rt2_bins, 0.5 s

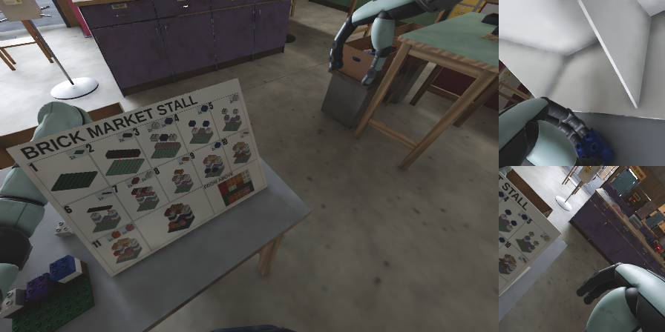R 520 -198 1122, 0 0 -100, 91 42 0, 52, tips 13 7 104, 18 71 105, 3 71 105. L 586 286 800, 0 0 -100, 9 100 0, 26, tips 13 -20 104, 18 -58 105, 3 -58 105. Base. Camera 201 -6 1272, 64 -6 -77, -7 -100 2

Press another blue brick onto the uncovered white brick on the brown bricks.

0 128 128 128 128 128 128 91 128 128 128 128 128 128 128 128 128 125 160 149 126 127 135 220 128 128 128 128 128 128 128 128 128 128 128 128
